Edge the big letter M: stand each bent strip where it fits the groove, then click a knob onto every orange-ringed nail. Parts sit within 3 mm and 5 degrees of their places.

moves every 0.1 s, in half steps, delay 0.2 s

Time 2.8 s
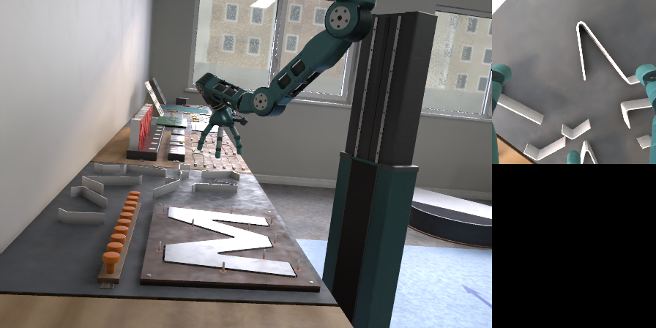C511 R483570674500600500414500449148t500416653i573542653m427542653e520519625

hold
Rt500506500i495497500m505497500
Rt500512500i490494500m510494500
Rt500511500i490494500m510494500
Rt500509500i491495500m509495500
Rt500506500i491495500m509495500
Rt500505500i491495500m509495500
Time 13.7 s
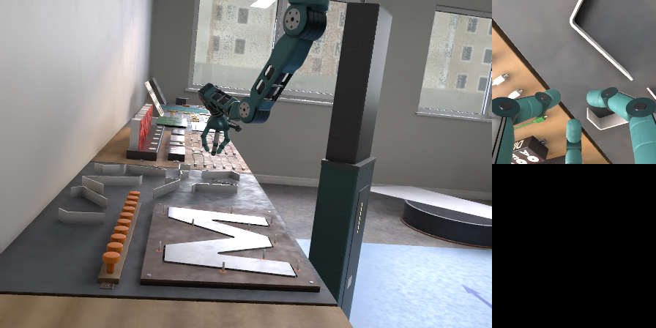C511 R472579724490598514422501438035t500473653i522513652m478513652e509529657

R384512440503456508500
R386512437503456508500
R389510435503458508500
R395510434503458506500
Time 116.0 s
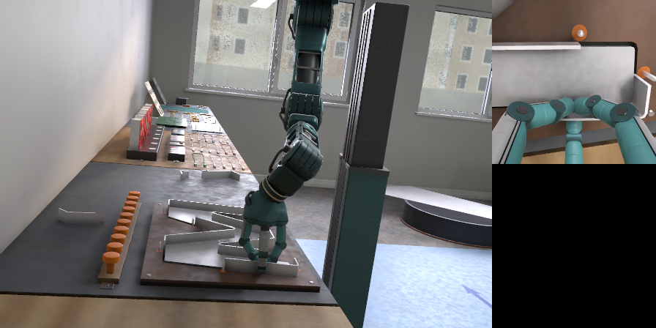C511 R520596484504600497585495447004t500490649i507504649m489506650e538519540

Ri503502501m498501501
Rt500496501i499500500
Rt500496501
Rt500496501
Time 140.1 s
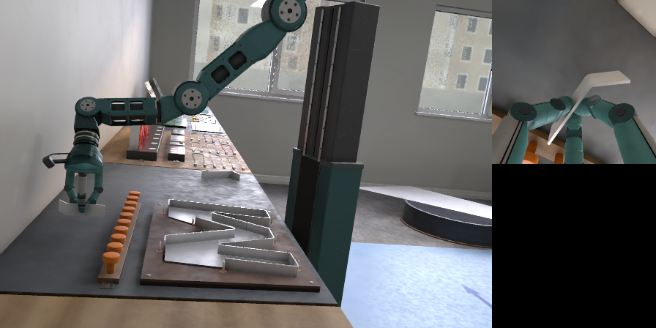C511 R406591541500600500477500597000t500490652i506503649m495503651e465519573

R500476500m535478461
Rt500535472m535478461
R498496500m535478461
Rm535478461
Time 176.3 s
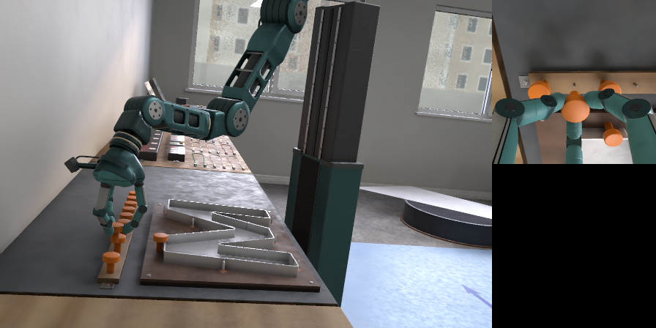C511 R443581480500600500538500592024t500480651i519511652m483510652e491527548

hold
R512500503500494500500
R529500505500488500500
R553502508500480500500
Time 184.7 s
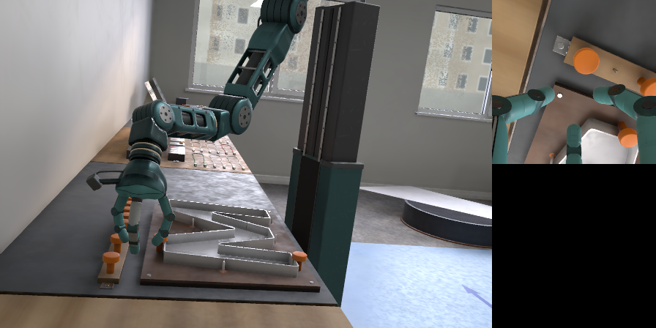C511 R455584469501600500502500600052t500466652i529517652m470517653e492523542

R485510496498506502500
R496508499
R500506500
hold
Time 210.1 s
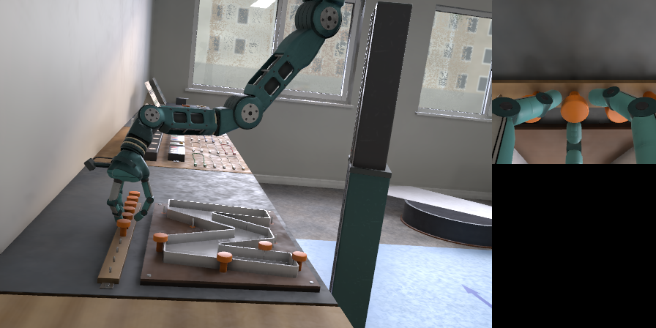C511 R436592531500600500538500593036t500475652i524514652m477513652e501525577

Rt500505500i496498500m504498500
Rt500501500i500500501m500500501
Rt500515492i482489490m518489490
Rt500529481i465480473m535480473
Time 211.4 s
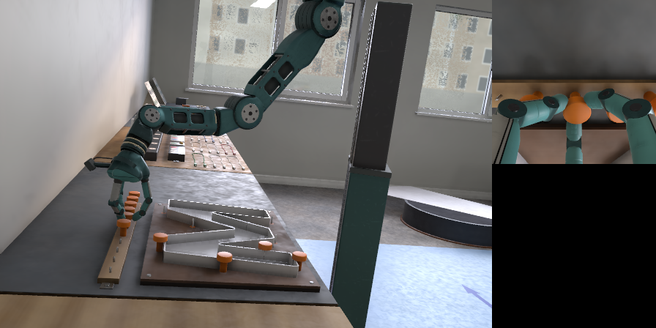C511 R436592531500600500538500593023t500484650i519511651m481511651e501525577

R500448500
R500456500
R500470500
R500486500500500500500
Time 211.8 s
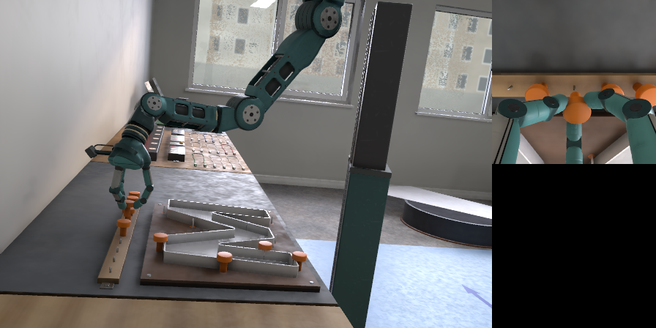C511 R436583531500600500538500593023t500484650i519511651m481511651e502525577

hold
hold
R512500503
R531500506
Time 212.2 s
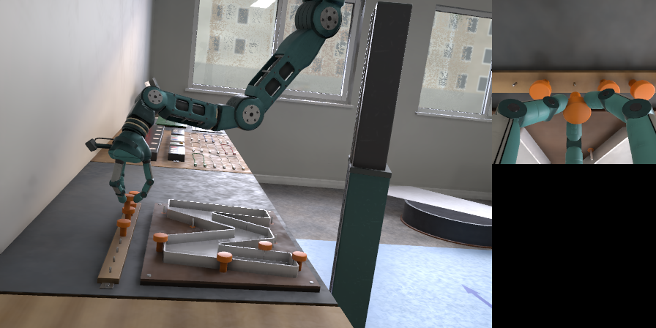C511 R436581531500600500538500593023t500484650i519511651m481511651e502525577

R558500515
R583500522t500533476i457476459m544476459
R608500527502502500500i457476460m544476459
R625500531502502498500i457476460m544476459
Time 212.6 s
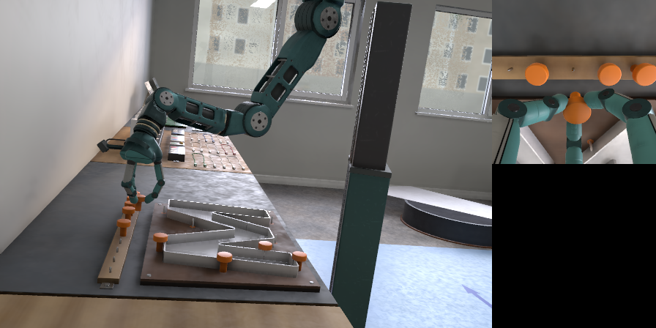C511 R445581533500600500538500593023t500484650i519511651m481511651e508530580

R629500533502500498500t500533477i457476460m544476459
R631500532i456476460m544476459
R631502532502500498500i456476460m544476459
R631502532i456477460m544476459
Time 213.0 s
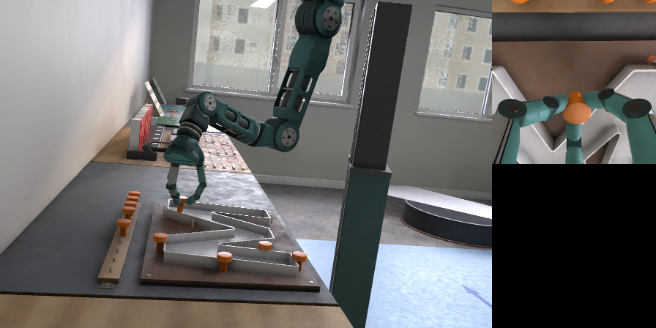C511 R471580540500600501538499592023t500484650i519511651m481511651e529539589

R629500531502500498500i456477460m544476459
R621502530i456477460m544476459
R596508525502500498500i456477460m544476459
R571516518i456477460m544476459
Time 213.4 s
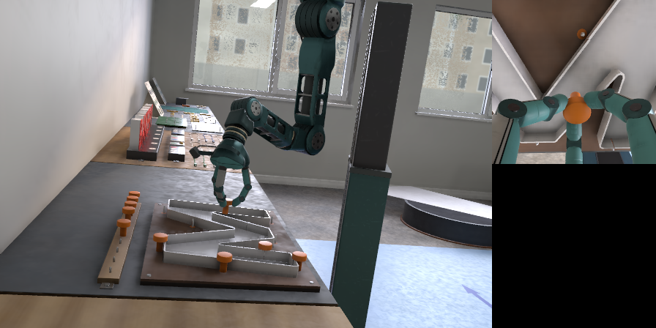C511 R500581547500600502538498592023t500484651i519511651m481511651e550542603

R539520509i456477460m544476459
R515520504i456477459m544477458
R504514500500500498500i456477459m544477458
Ri456477459m544477458
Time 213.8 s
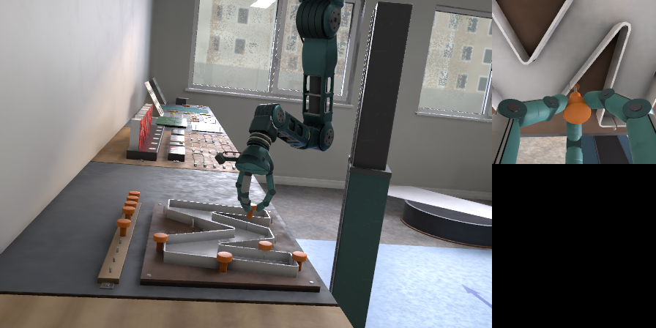C511 R513584550501600502538498592023t500484651i519511651m481511651e559540615

R500500500i456477459m544477459
Ri456477459m544477459
Ri456477459m544477459
R498502500i456477459m544477459
R498506500502500498500i456477459m544477459
R498510500i456477459m544477458
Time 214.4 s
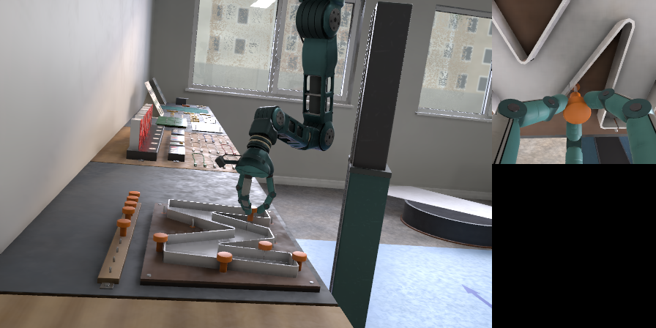C511 R513585550502600502538498592023t500483651i519511651m481511651e560540616

R500514500i456477459m544477458
R500520500i456477459m544477459
R500524500i456477459m544477459
R500524500i456477459m544477459
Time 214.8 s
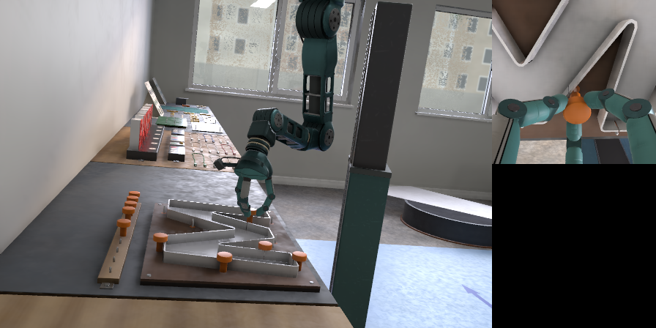C511 R513587550503600503538496592023t500483651i519511651m481511651e559540615

R500522500t500533478i456477459m544477459
R500522500i456477459m544477459
R500522502i456478460m544477459
R500528502t500534475i458476461m543475461
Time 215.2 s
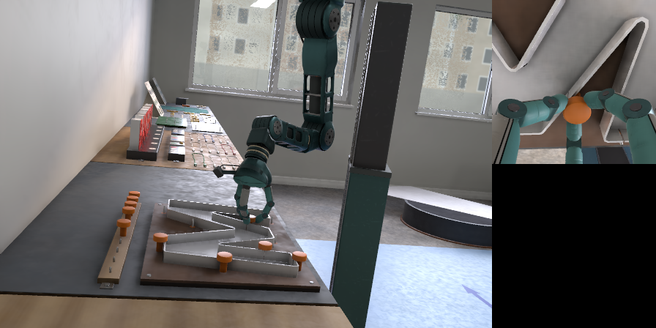C511 R513592550503600503538497592023t500484650i519511651m481511651e560540616

R500532502
R500532502
hold
hold
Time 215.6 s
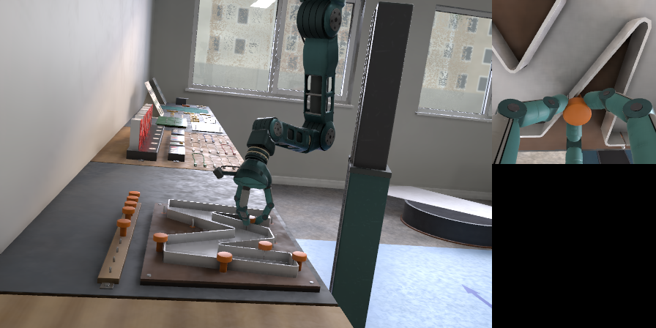C511 R513593550502600502538498592023t500484650i519511650m481511650e560539615

R500518502
R502506502
R500500500
R500496500
hold
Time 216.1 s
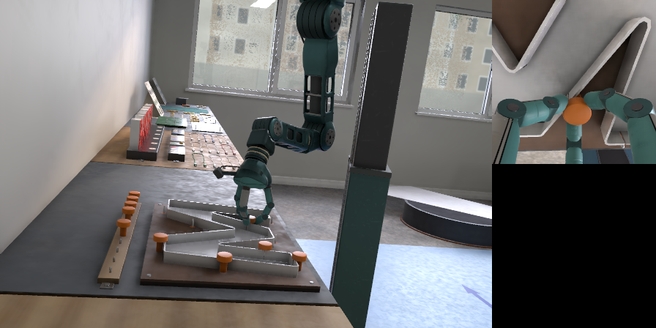C511 R513592550502600502538497592023t500484650i519511650m481511651e560540616

hold
R500496500t500527483i465480474m535480473
Rt500510496i486492494m514492494
Rt500499500i500500501m500500501
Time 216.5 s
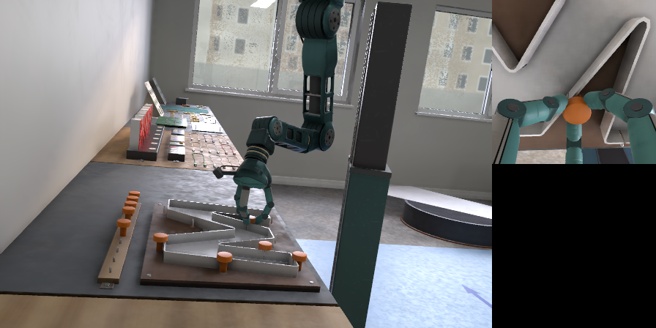C511 R513592550503600503538496592023t500484650i519511650m481511651e560540616

Ri501500500m499500500
Rt500499499i501500499m499500499
R500500500t500499499i501500499m499501499
Rt500493500i504502499m496502499
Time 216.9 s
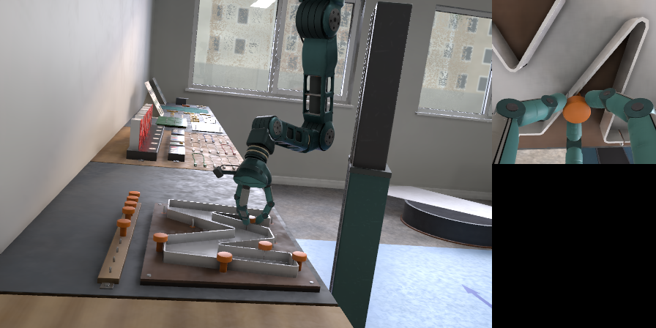C511 R513592550503600503538496592028t500481651i521512652m479512652e560540616

Rt500487501i510506500m491505500
Rt500488502i509505501m492504501
Rt500492501i505503501m495503501
hold
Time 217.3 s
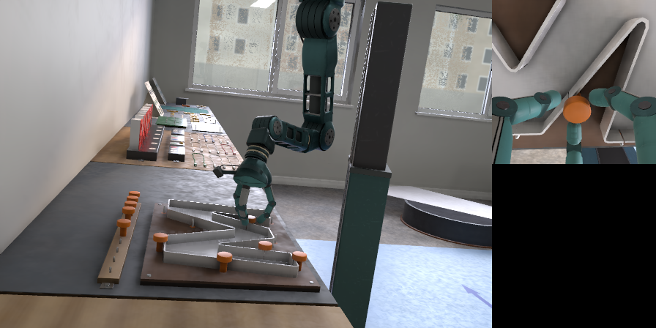C511 R513592550503600503538497592043t500472651i527516651m474515652e560540616

hold
hold
R500486500
R496474500
R478466499
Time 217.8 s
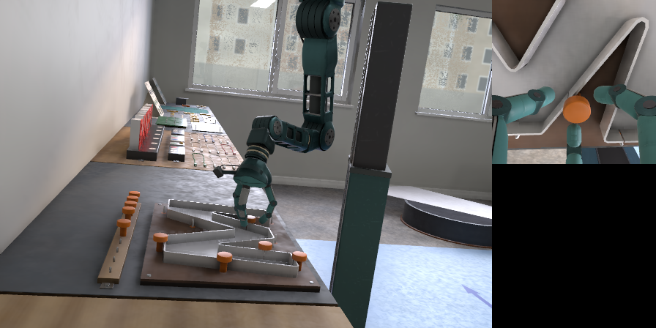C511 R513592550503600503538496592051t500466652i530517652m471517652e560540616

R455468495
R420480492500500502500
R392494491
R372500490498500500500
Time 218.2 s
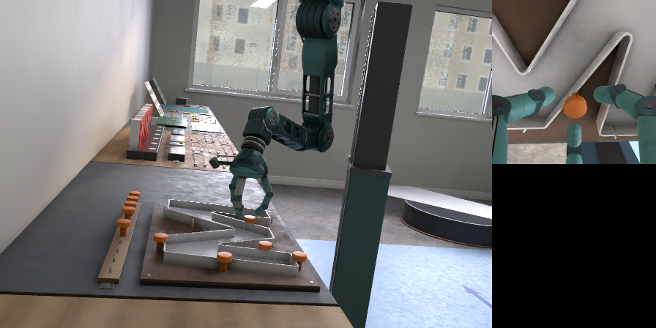C511 R508585550502600502538497592051t500466652i530517652m471517652e558540611

R364500489
R362498491498500502500
R364498491
R364498489
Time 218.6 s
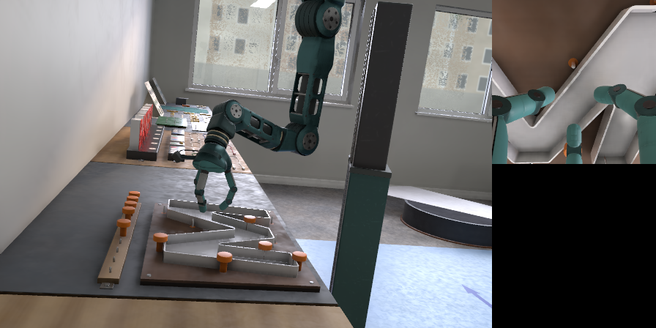C511 R482585548502600502538498592051t500466652i530517652m471517652e542542597

R366498490499500504500
R378500491
R396502493
R425504493
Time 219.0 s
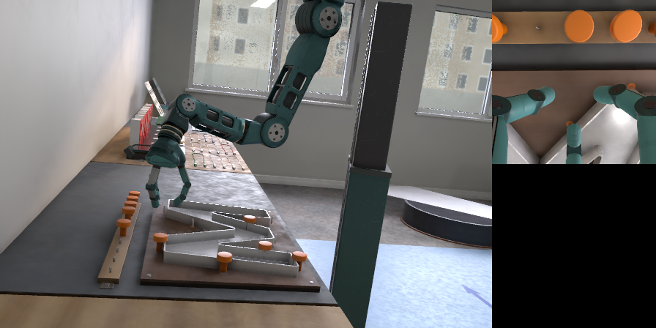C511 R452584546501600501538499592051t500466652i530517652m471517652e518536588

R455508495498500502500
R480510498
R494510501
hold
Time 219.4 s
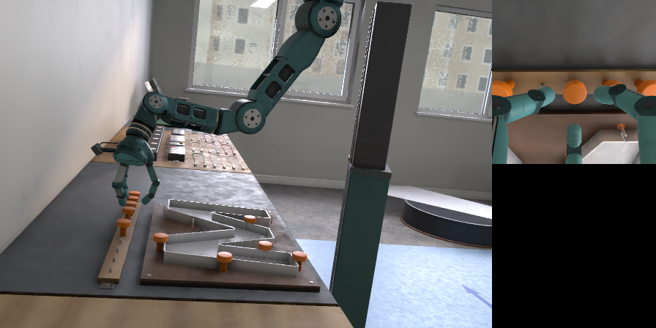C511 R435585544500600500538500593051t500466652i530517652m471517652e503528584

R502502500
hold
hold
R502514500t500504500i497498500m504498500
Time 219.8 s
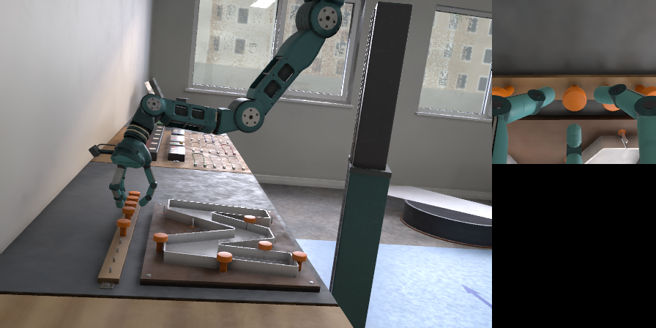C511 R434586544500600500538500592051t500466652i530517652m471517652e503528584

R502526500
R502526500m504498500
R500520500t500504500i497498500m504498500
R500512500i497498500m504498500
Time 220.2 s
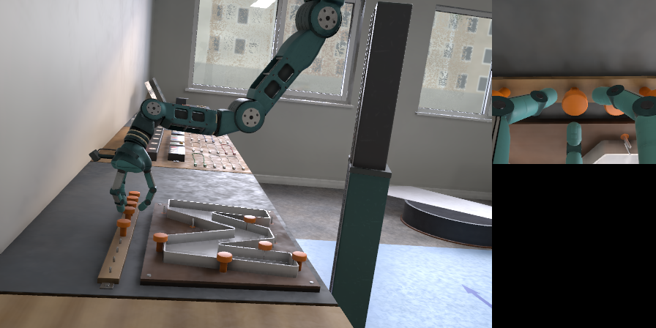C511 R435590544500600500538500592045t500470652i528516652m474515652e503528584

R500506500t500504500m504498500
Rt500504500i497498500m504498500
Ri497498500m504498500
Rt500504500m504498500
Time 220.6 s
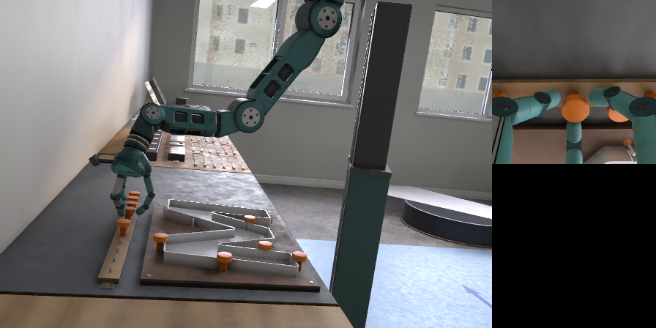C511 R435592544500600500538500592037t500474652i525514652m478513652e503528584

Rt500504500i497498500m504498500
Rt500504501i497498501m504498500
Rt500499501m501500500
Rt500507497i491495496m510494495
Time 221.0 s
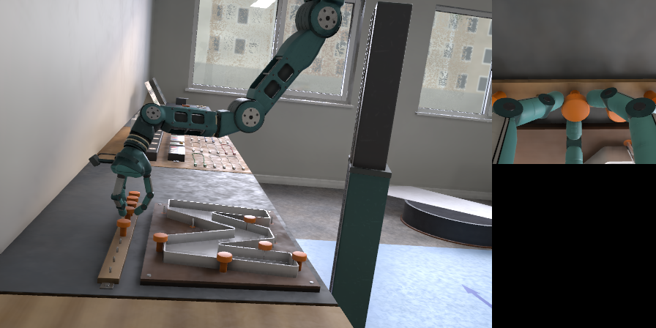C511 R434592544500600500538500592028t500478652i522512652m481511653e503528584

Rt500523487i472484482m529483480
Rt500529482i466480474m535480472
Rt500527484m533481474
Ri467481476m533481475
hold
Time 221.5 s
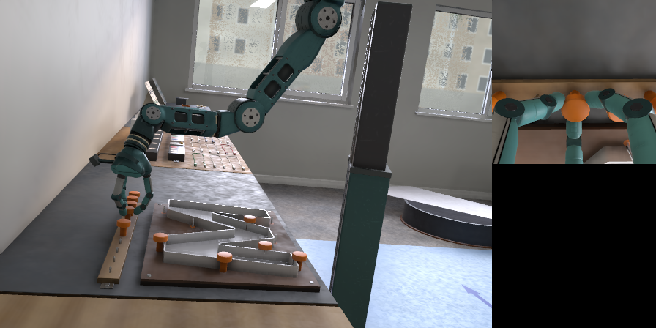C511 R434592544500600500538500592024t500480651i520511652m483510651e503528584

R500498500
R500490500
R500478500
R500460500
R500448500
R500456502
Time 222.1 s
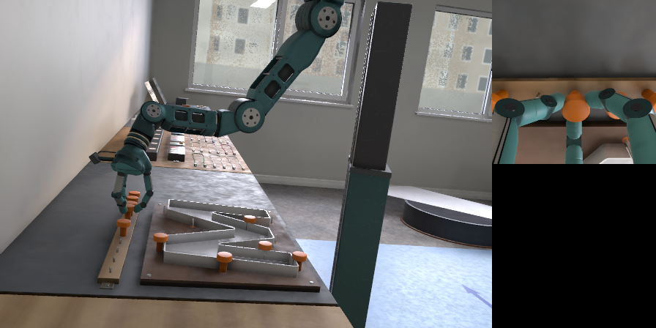C511 R434590544500600500538500593024t500480651i520511652m484509651e503528584

R500472502
R500486500
hold
hold
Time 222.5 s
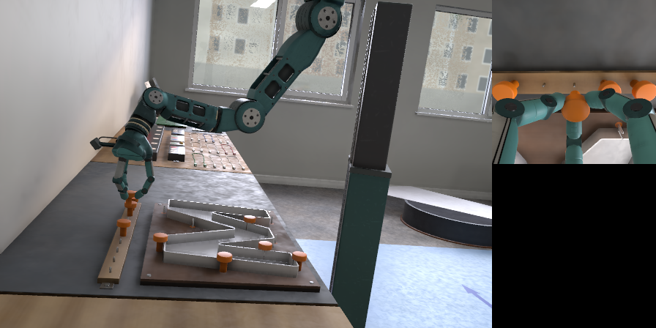C511 R435581544500600500538500592024t500480651i520511652m484509651e503528584

R500500500
R502500500
R512498501500494500500
R527500503500486500500
R551500504500472500500
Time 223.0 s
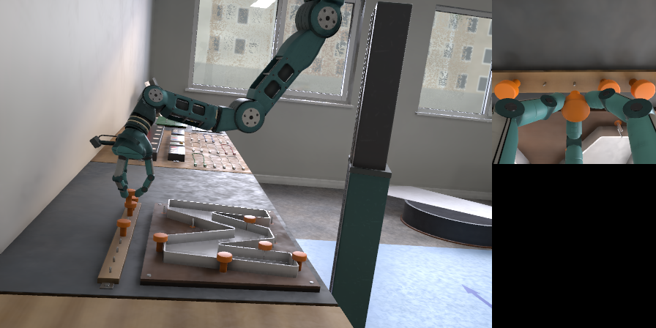C511 R435581544500600500538500592024t500480651i520511652m484509651e503528584

R575500505500460500500
R599500506502448500500t500528483i465480473m534480473
R612500508502440500500t500531480i462478468m538478468
R612500508500440498500t500534476i459476462m541476462
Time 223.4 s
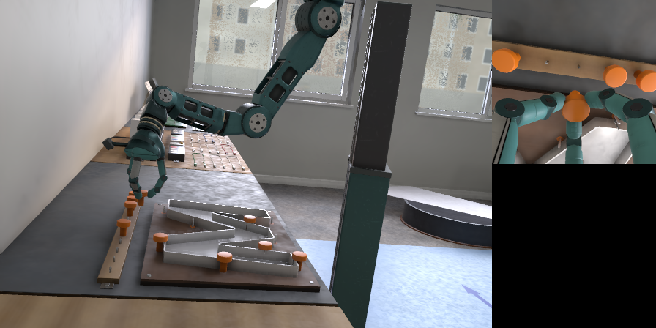C511 R445581545499600500520500598024t500480651i520511652m484509651e510532586

R606502507500444498500t500535475i457475460m542476460
R585510504500454498500
R559518503500468498500
R532520502500482498500t500533478i459476463m540477463
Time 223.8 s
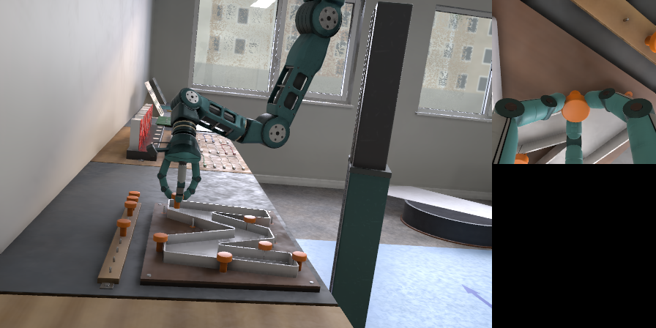C511 R468580546498600500477500597023t500481651i519511651m484509651e524538590

R514520502t500528483i464479471m535479472
Rt500525485i467481475m532481476
R500504500
hold
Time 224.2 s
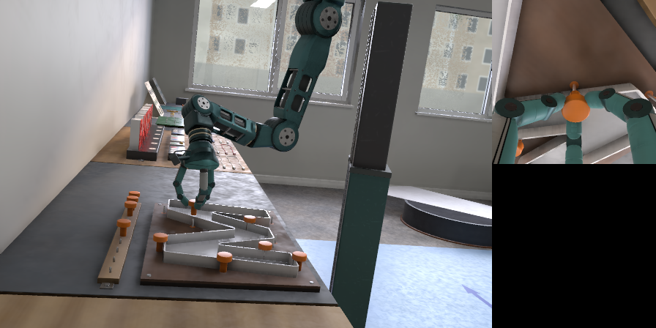C511 R477584547499600500462500592023t500481651i520511651m484509651e529540591

hold
R500502500
R500506498502498500500
R500512498
R500516500500500500500
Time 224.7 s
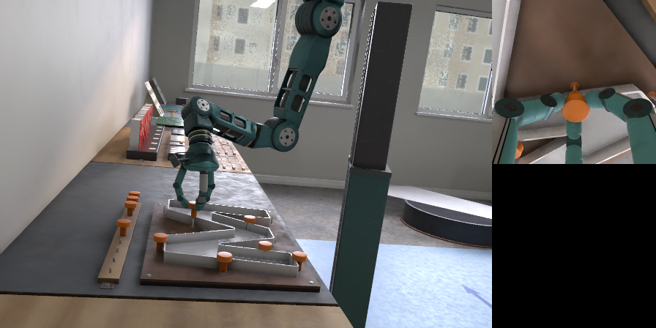C511 R477585547499600500462500592024t500481651i520511651m484509651e529540591

R500520502
R500522502
R500524500
R500524500
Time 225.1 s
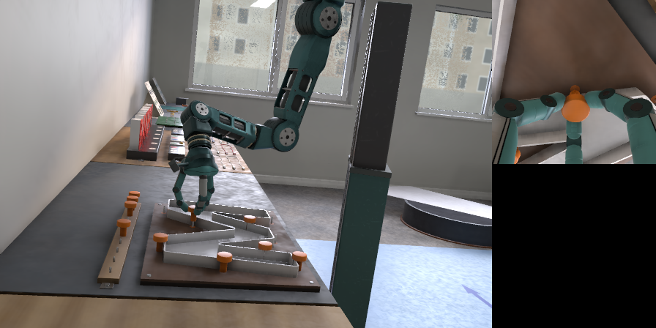C511 R477588547499600500461500592024t500481651i520511651m484509651e529540591

R500522500
R500524500t500527484i465480473m534480474
R500530500t500530481i462478468m538478469
R500532500t500534477i459476464m541476461
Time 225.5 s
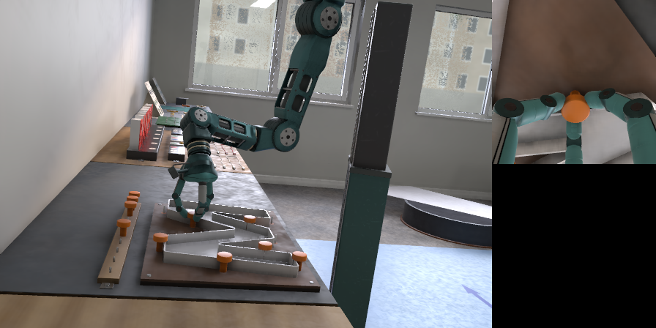C511 R477592547499600500461500592024t500481651i519511651m484510651e529540592

R500532502t500535476i458476462m542476459
hold
Rm542476460
hold
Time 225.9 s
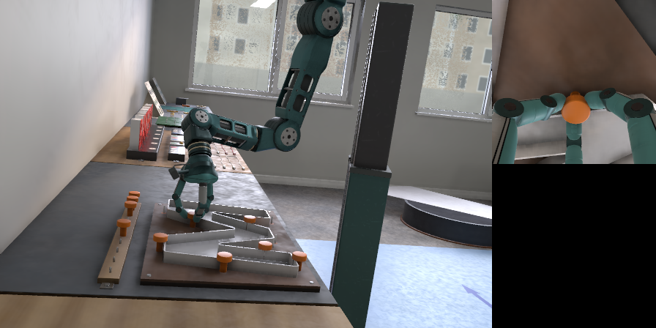C511 R477593547498600499461500592023t500481650i519511650m484509650e529540592

hold
R500518500
R500508500
R500500500
R500496500
R500496502
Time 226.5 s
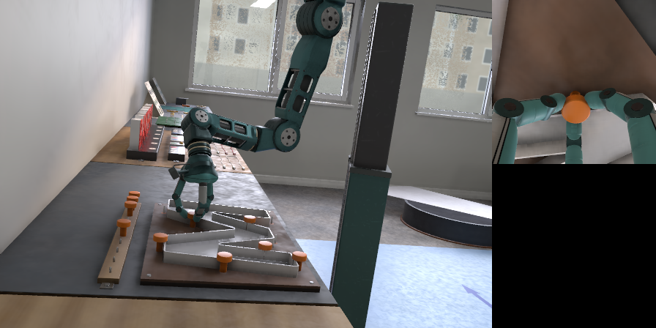C511 R477592547499600500461500592023t500481650i519511650m484509650e530540592

Rt500531481i462478470m538478467
Rt500529483i464479473m536479471
Rt500532479i461477467m539477465
Rt500527484i467481476m533481474
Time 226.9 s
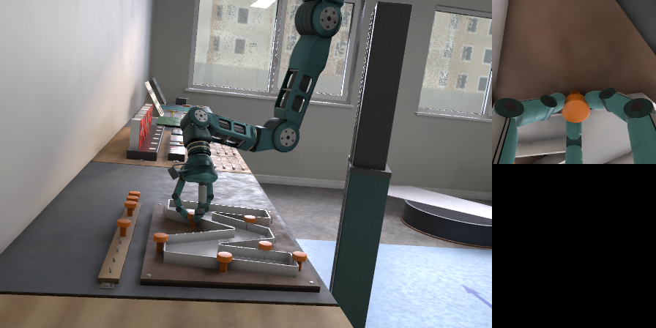C511 R477592547499600500461500592023t500481650i520511651m484509651e530540592

Rt500510495i487493494m513493493
Rt500499500i500500501m500500501
Rt500499500i501500500m499500500
R500498500t500499500i501501500m499501500
Rt500499499i501501499m499501499
Rt500495500i504503500m494503500
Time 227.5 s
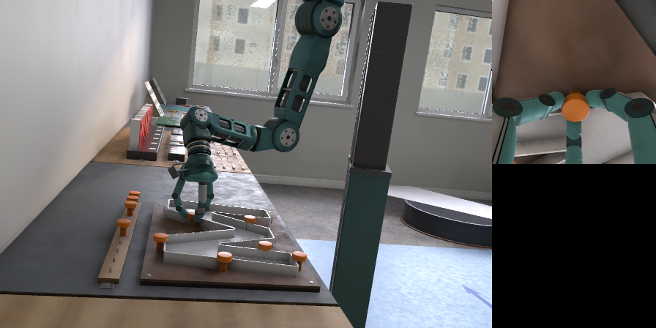C511 R477592547499600500461500592028t500478651i521512652m482510652e530540592

Rt500488501i509505500m489506500
Rt500490502i507504501
hold
hold
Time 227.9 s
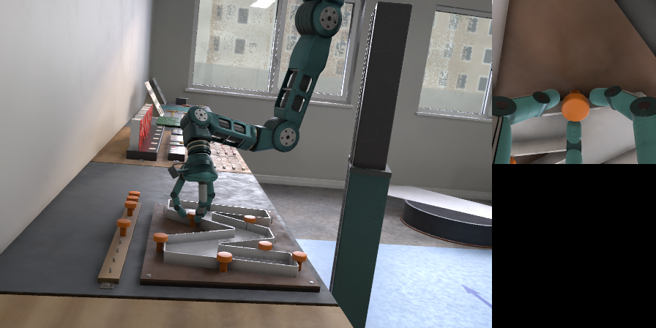C511 R477592547499600500461500592044t500470652i527516652m475515652e530540592

Rt500499500
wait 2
R500486500
R496472497500502500500
R480466486500510500500
